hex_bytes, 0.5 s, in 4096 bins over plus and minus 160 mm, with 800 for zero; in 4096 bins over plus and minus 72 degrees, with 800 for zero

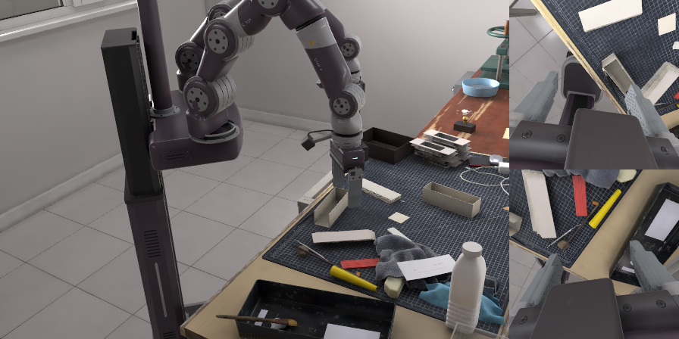R 173 613 1080, 0 100 0, 19 0 -98, 94. L 244 603 1502, 0 100 0, 19 0 -98, 94. Camera 858, -3 45 89, 100 7 0

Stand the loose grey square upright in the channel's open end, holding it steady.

95F6B88AD7FA8178BA6CF7D483983A767827801BC4
